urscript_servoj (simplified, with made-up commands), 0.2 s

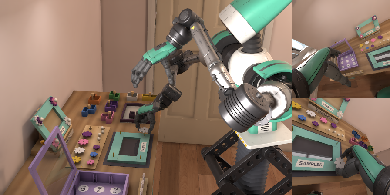R joints 58 54 -79 133 23 -104 109, 396 -176 846, 3 -1 -100, 81 -59 3, 20, tips 15 22 124, 16 70 125, 6 45 63, -10 42 56, -22 42 51. L joints 110 49 -63 122 81 -105 68, 419 125 1188, 0 0 -100, -100 0 0, 96, tips 15 12 123, 21 -106 124, 4 -106 125, -13 -107 122, -28 -104 102. Torso joints 251. Camera 616 1190 1617, -15 -90 -41, -99 15 2
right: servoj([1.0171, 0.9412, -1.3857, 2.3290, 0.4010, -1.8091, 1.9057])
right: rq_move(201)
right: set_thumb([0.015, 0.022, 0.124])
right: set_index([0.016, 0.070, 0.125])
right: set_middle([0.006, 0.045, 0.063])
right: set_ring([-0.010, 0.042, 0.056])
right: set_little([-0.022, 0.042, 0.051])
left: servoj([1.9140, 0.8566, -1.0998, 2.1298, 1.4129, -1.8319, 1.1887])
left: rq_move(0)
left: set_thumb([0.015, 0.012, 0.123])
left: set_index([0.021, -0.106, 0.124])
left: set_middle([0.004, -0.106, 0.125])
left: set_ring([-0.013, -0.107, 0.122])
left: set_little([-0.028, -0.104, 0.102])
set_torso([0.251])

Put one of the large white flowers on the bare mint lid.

right: servoj([1.0097, 0.9359, -1.3904, 2.3208, 0.3965, -1.8074, 1.9098])
right: rq_move(242)
right: set_thumb([0.017, 0.041, 0.120])
right: set_index([0.018, 0.054, 0.121])
right: set_ring([-0.010, 0.041, 0.057])
right: set_little([-0.021, 0.041, 0.052])
